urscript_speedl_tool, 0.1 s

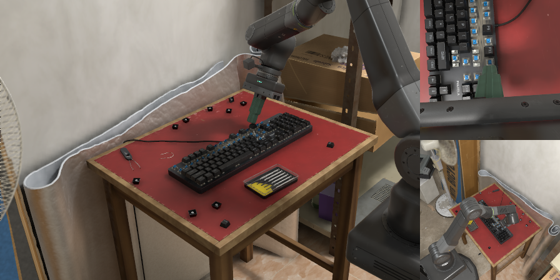R 90 655 1271, -36 87 -32, -67 0 74, 0. Base. Camera 710, -2 49 87, 100 5 0

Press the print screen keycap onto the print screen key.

speedl(in_tool([-0.014, -0.001, 0.024, 0.00, 0.00, 0.00]), a=5)
rq_move(255)
set_base([0.000, 0.000, 0.00])
